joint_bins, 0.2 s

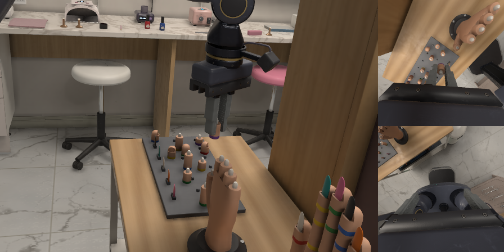R joints -39 15 22 77 -16 106 59, 287 -2 443, 0 0 -100, 0 -100 0, 110. L joints 11 29 -6 80 -18 66 -45, 503 380 179, 0 0 -100, -59 -81 0, 17. Torso joints 507. Camera 552 -333 493, -12 90 -41, 98 18 9

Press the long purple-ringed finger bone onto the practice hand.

128 128 128 128 128 128 128 255 113 131 137 123 123 138 121 0 128
